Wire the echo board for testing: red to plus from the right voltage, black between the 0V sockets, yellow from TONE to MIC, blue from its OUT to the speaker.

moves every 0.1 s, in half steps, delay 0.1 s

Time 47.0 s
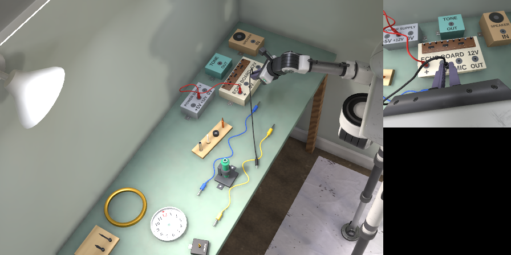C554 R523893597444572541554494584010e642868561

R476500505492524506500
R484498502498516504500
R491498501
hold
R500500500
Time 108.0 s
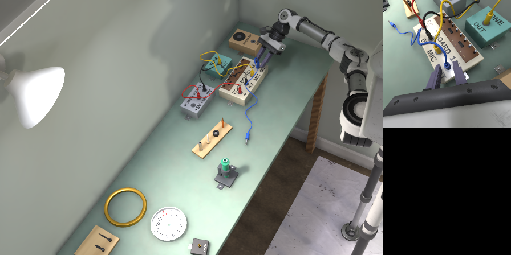C554 R532903621446572458438500579028e618854573

hold
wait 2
R509492506
R519480513
R533460526499502498500
R539446531497504495500
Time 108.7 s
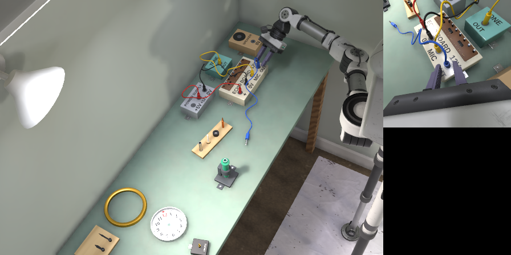C554 R535900622446572457438500579028e618852573

R536440526492516486500e503454508
R525446514485528476517e508450504
R510458493480536468500e512450504
R496470471477538465500e517460500
R489482454478540462500
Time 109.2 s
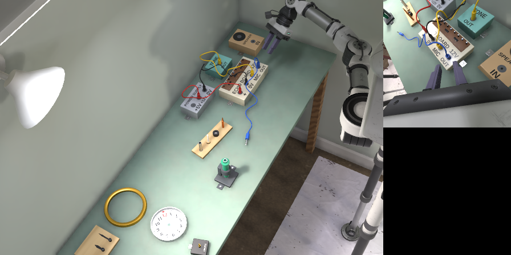C554 R541887625451577459457519588042e620841574

R486484446479540463500
R483492438477540465500
R483496434477540465500e515470497
R481498432478538466500e512468496
R482498430478538466500e503462498
